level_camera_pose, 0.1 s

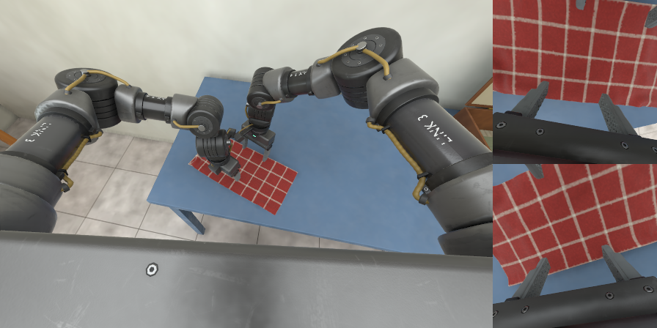R 32 630 417, -7 99 -10, -79 0 61, 84. L -67 629 335, 10 99 13, 79 0 -61, 82. Base. Head 3 60. Camera 696, 0 87 50, 100 0 0
R508657354493599490421500561084 L483657334510599513579500439082 B500500500 E500500

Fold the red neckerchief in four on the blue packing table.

R505660356493599490416500554084 L487660331509598515584500446086
